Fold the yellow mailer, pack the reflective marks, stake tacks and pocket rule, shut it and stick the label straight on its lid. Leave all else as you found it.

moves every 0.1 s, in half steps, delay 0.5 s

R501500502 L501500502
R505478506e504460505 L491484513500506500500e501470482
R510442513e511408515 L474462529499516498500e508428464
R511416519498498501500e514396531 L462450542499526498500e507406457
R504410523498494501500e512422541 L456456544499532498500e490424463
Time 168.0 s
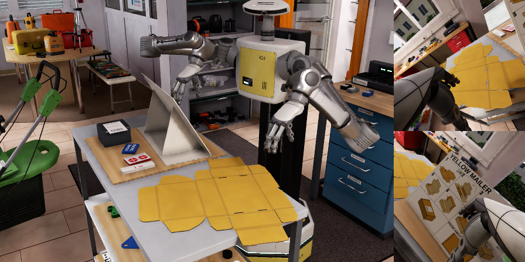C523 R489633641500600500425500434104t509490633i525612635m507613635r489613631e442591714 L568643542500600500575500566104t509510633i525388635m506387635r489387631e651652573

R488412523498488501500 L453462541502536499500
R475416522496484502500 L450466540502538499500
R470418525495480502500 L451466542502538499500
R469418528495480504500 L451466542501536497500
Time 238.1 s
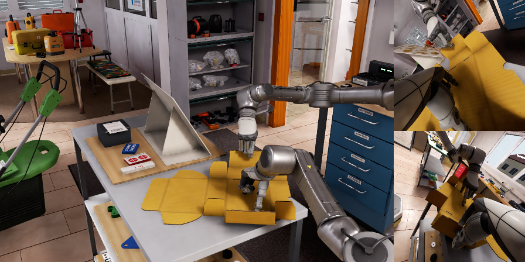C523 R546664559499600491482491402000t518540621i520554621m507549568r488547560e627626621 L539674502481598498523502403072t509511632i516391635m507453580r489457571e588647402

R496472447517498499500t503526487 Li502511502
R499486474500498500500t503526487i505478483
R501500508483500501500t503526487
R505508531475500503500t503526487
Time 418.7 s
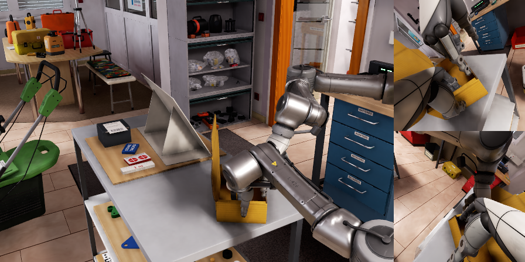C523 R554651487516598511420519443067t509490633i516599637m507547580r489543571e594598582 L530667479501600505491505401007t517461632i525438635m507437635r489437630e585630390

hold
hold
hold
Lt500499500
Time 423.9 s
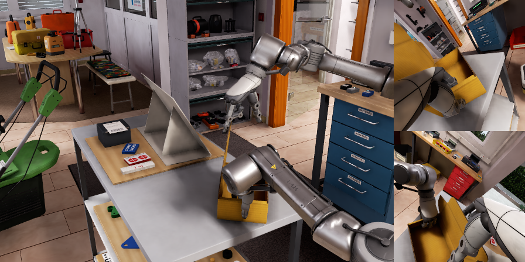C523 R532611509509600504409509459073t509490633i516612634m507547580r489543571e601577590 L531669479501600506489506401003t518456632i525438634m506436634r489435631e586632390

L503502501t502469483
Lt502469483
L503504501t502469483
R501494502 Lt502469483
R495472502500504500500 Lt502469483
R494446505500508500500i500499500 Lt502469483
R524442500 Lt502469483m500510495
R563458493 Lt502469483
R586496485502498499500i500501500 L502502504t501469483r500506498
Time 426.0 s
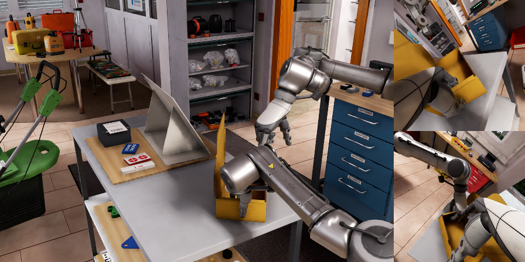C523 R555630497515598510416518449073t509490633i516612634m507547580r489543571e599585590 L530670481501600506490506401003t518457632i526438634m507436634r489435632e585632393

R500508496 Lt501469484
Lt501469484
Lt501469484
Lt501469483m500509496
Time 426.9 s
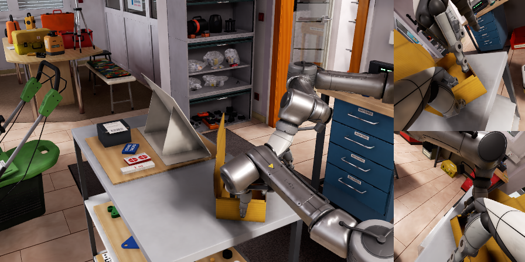C523 R557648488516598511419520445073t509490633i516612634m507547580r489543571e594595583 L530670481501600506490506401003t518457632i526439634m507437634r489435632e585632393

R501498502 Lt500469484
Lt500469484
R497502503 Lt500469484i499519491
R491510504500504500500 Lt500469484
R489518505 Lt500469484
R493518503 Lt500469484
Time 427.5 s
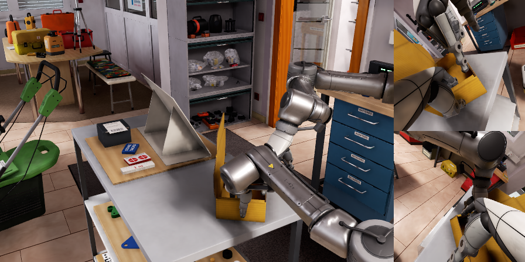C523 R557648488516598511419520445073t509490633i516612634m507547580r489543571e595595583 L530670481501600506490506401003t518457632i524438634m507437634r489435632e585632393

R498514501 Lt500469484
R503512501 Lt500469484
R503512503 Lt500469484
R503514503 Lt500469484
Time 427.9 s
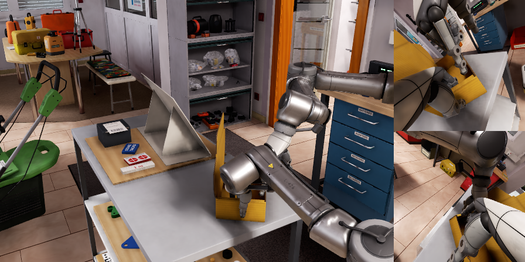C523 R555650489517598511418520447073t509490633i516612634m507547580r489543571e594596583 L530670481501600506490506401003t518457632i526439634m507437634r489435632e585632393

R502518504500502500500 Lt500469484
R502522504 Lt500469484
R502526505 L501506502t500469484
R501532506 L501508502t500469484r501507497
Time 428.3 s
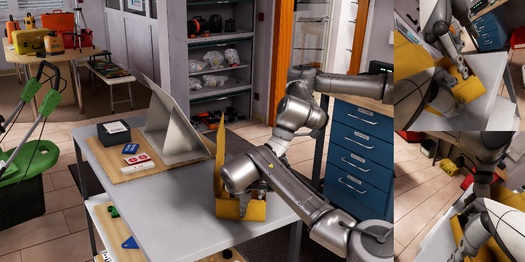C523 R555653489517598511418520447073t509490633i516612634m507547580r489543571e594598583 L530670481501600506490506401003t518457632i526439634m507437634r489435632e585632393

R501536506 Lt500469484
R501538506 L501510502t500469484
R499540507 L501512502t500469484
R499540507i502501500 Lt500469484
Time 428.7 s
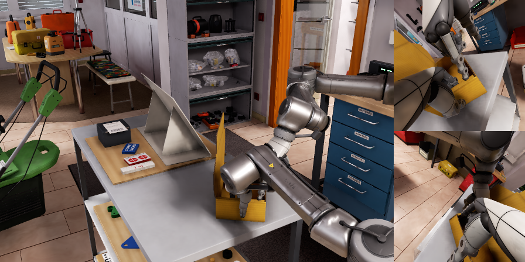C523 R555654489513599509417516447073t509490633i516611634m507547580r489543571e595600584 L530670481501600505490506401003t518457632i526439634m507437634r489435632e585632393

R499540507 L501514502t500469484
Ri503501500 Lt500469484
Lt499469484
Ri503501500 Lt499469484
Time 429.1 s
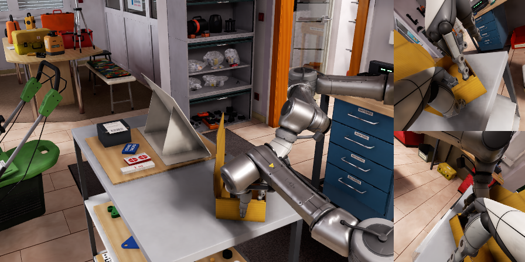C523 R555655489510599507417512446073t509490633i515612634m507547580r489543571e595602585 L530670481501600505490506401003t518457632i526439634m507437634r490435631e585632393

Ri503501500 Lt499469484
Lt499469484
Lt499469484
Lt500469484
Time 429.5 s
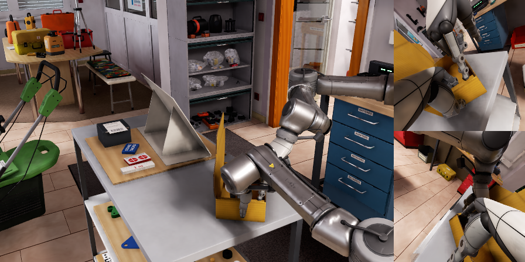C523 R555655489509599506417511446073t509490633i515612634m507547580r489543571e596603586 L530670481500600506490506401003t518457632i526439634m507437634r490435631e584632393

Lt500469484
Ri501498501 Lt500468484m499508496
Ri500496501 Lt500468484
Lt500469484
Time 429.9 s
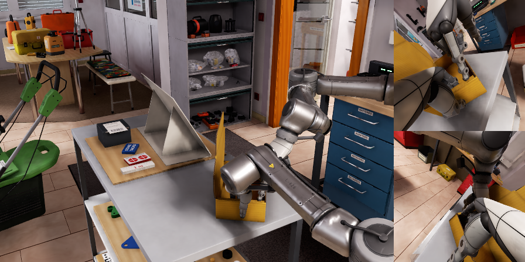C523 R555655489509599506417511446074t509490633i517613634m507547580r489543571e596603586 L530670481500600506490506401003t517457632i526439634m507437634r490436631e584632393

Ri499492503 L502512505t500468484
Ri499491503 Lt500468484
Ri499490503 Lt500469484i496517492
Ri499490503 Lt498475489i496514494m499506497r499505498
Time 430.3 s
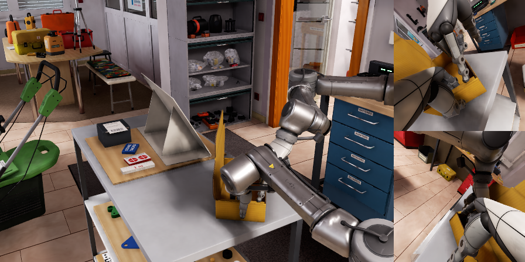C523 R555655489509599506417511445076t509490633i518617633m507547580r489543571e596603586 L530670481501600506490506401003t517458632i526439634m507437634r490436631e585632393

Ri500490503 L502514504t497480492i496511496m499504498
Ri501491503 Lt496484494i497509496r500504498
Ri502491503 L501514502t496487496i498508497m500504499
Lt495489496i499508497
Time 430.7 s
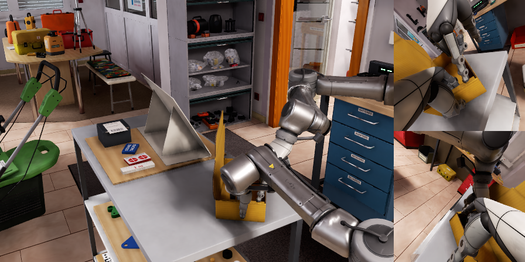C523 R555655489509599506417511445075t509490633i517616633m507547580r489543571e596603586 L530670481501600505490506401003t517458632i526439634m507437634r490436631e585632393

Ri503491503 Lt495490497i499507498m500503499r500504498
L501514502t495491497i499506498
Lt495491497r500503499
Ri503491503 Lt495490497
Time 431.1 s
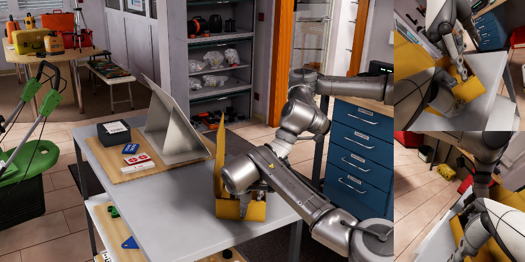C523 R554655489509599506417511446074t509490633i515613634m507547580r489543571e596603586 L530670481501600505490505401004t517457632i524438634m506436634r489435631e584632393

R502522505 Lt497478491i499513495m500506497r500505498
R501504502i504491503 L501512502t498470486i498518492m500509496r500506497
R501474502 L501510502t497475489i498515494m500508497
R502442505t500501501i503491503 L503508501t497480492i498512495m499506497r500505498
R495438537502500499500t500501500i500499500 L503506503t498491497i499506498m499503499r500502499
R481464579495502509500t500502501i498505499e533484568 L503504503t500499500i500501500m500501500r500501500
R473486605491502513500i497506498e550504589 Lt500501500i501500500m501500500r500501500
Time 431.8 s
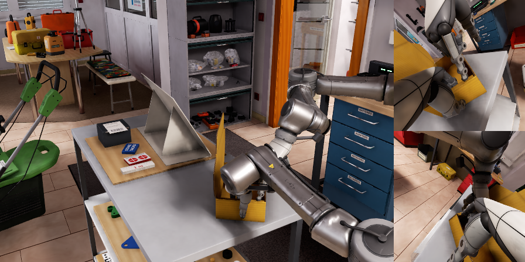C523 R554655489511599507417513446073t509490633i516612634m507547580r489543571e595603586 L530671481501600505490506401004t517457632i524438634m507436634r489435631e585632393

R469492611490504516500t500499500i498506498e556512593 L503502503t500499500i500501500m500501500
R470494608490504516500t500501500e561518586 L504484500r500501500
R471490605490502518500t500501500e564516583 L503458501t500498499i500500499m500500499r500499500
R481498575492502512500t500501500e546514554 L504444500t500502499i500497499m500496499r500496500
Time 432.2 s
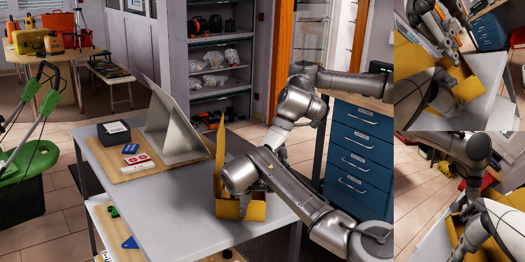C523 R553645494513599509417516447068t509490633i519603637m507547580r489543571e596595586 L530670481501600506490506401005t517458632i524438634m506436634r489435631e585632393

R493494532e518504520 L503434501t500501500m500497500r500498499
R502502504e501508502 L504444498t499504500i500496500m500496500r500495499
Re497502497 L498440496t499508501i500493500m500494500r500494500
L502460499t498512501i500490501m500491500r500491501
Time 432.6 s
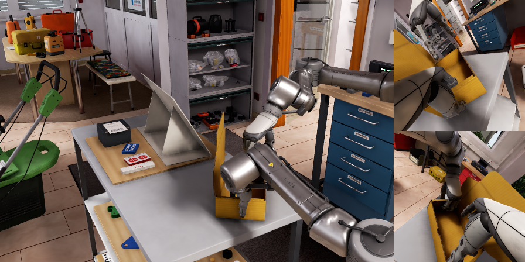C523 R546644517501600501414502448070t509492634i516609635m507547580r489543571e608596606 L530669482501600505490505401007t517460632i524437635m507436635r489435632e585631393

L503480501t498511502m500493501
Li500495501r499496500
Lt499504501
hold
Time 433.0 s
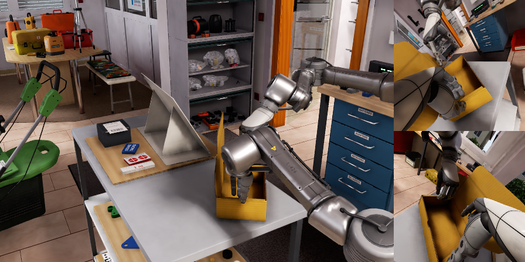C523 R543643524497600498414497449070t509492633i516610635m507547580r489543571e614598613 L530656482501600505490505401013t517462632i525433634m507432634r489430631e583625392

Lm499499500
hold
R503500497
hold
hold
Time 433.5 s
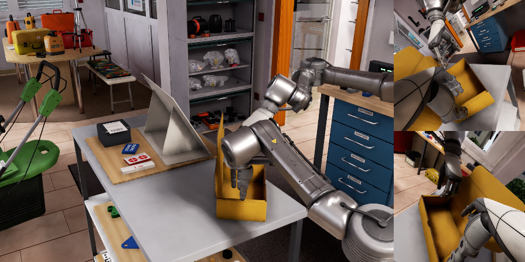C523 R543643524498600498414497449070t509492633i516610635m507547580r489543571e614598613 L530652482501600505490505401035t514475634i525424635m507424635r489422631e582623392

hold
Li500499500
Lt499506501i501492502m500497501r500502499
Lt497517502i501480503m501487502r500518490
Lt495528500i501474501m501475501r500532471
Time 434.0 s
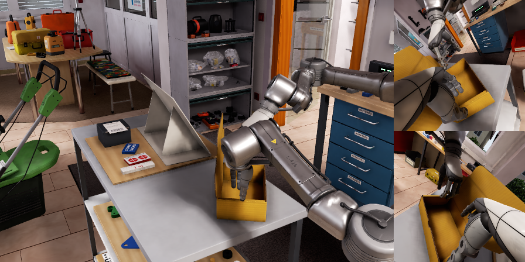C523 R543643523498600498414497449070t509492633i516610635m507547580r489543571e614598613 L530652482501600505490505401036t514475634i525423635m506423635r488422631e582623392

Lt496528498i500476498m501470499r500531451
Lt497519497i500483497m500477498r501514455
Lr501502471
Lr501499489
Lr500501495
Lt500501500
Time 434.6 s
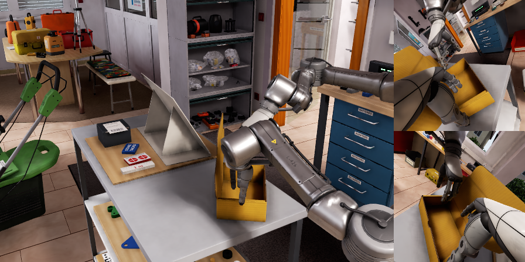C523 R543643523498600498414497449070t509492633i516610635m507547580r489543571e614598613 L530652482501600505490505401077t511496636i526401638m507405637r488448612e582623392

Ri502501500m500500507
Rt500499500i505502500m499505527
Rt500498500i507502500m499531548
Ri507502500m498557546
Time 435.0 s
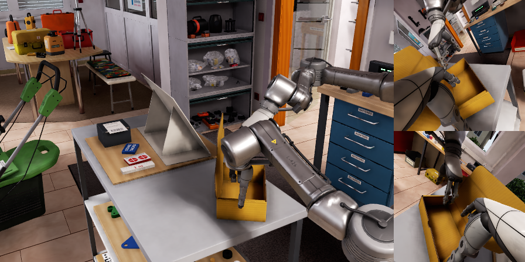C523 R543643523498600498414497449070t509492633i516610635m507547580r489543571e614598613 L530652482501600505490505401104t509509633i526388635m507388635r489456573e582623392

Ri505501500m500554527
Rm503536507
Rm502517500
hold
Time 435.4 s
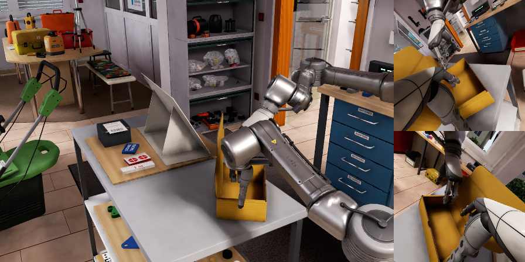C523 R543644523498600498414497449072t509491633i519611635m507548598r489543571e614598613 L530652482501600505490505401104t509510633i526388635m507388635r489457571e582623392

R501492506500502500500t500501500i500498500m500502500 L503498503t500498501i500502501m500502500
R496474520496506500500m500499500 L509494509t500495502m500503501
R493460534490512498500t501504500i500498500m500497500 L514490516t500499500i499500500m500501500
R499460542488514497500t500503500i500499500m500499500 L513490518499498503500t500497500i500502500m500503500
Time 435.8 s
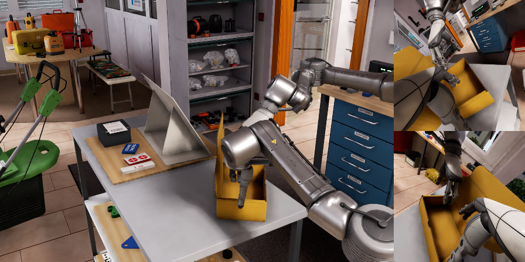C523 R543644523498600498414497449103t509490633i526613635m506607635r489543571e614598613 L530652482501600505490505401104t509510633i526388635m507388635r489457571e582623392

R506464541485516496500t500510502i500494502m500495501r500500499 L510492517i500504500m500504500
R508466538485516496500t500502500i500497500m500498500r500500501 L507494516m500505500
R506464537486518498500t501504500i500495500m500495500r500500501 L506496517498500501500t501496500i500504500m500505500
R501464537488518497500m500496499r500500501 L503498516498498501500t501494500i500504500m500504500
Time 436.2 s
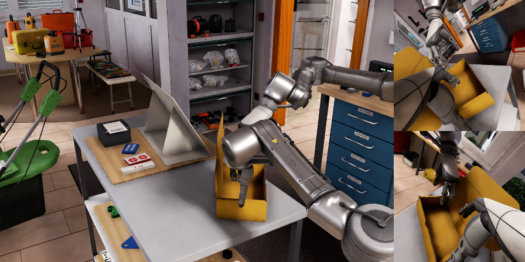C523 R542640526498600496412496452103t509491633i526610635m507611635r489543571e615597614 L531651483501600505490506401102t509508634i526390636m507390636r489457571e582623393

R494464536487516495500t501504500i500496500m500495500 L502498514t499496501i500504501m500503500r500500499
R486468533485516496500i500496500m500495500 L502500514t499505499i500499500m500500499r501500500
R477470532485518496500t500512501i500494501m500494501r500500498 L502500514499500503500t500502500i500502500m500503500
R469476529485518496500t500501500i500501500m500499500r500500499 L503498516499498503500t501496499m500505500
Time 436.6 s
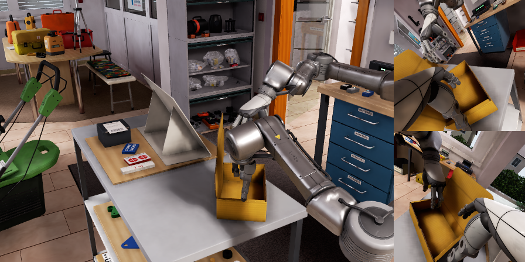C523 R543633534500599486407494463092t510498634i525606636m507607635r489543571e622595620 L532650487500600505491505401096t509506634i526394636m507394636r489457571e581622394

R466480527486518498500t500501500i500499500m500498500 L503496516t502491499i500505499
R462486524488516497500t500501499i500498499m500495499r500500501e493498494 L505496515t501491499m500505500r499500500
R462490522488516497500i500495500m500495500 L504496514t501492500i500505500m500505500
R458492519486518498500i500496500m500495500 L502498514499498503500t501496500i500506500m500505500
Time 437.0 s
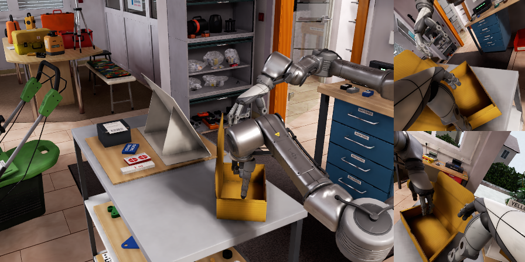C523 R541626541500597475403494476083t511501634i525601636m507601635r489543572e627592624 L532650490499600504492504400091t510504635i525396636m507397635r489457571e580622397

R457494517486518498500t501505500i500495500m500495500 L503498516t501495500i500506500m500505500
R456498515486518498500t501505500m500495500 L503500516t501496500i500505500m500505500
R456498514486518498500t501505500i500496500m500495500 L502500514t501496500i500505500m500505500
R455500512488518497500t501505500i500495500m500495500 L502504514498498501500t501495500i500505500m500505500
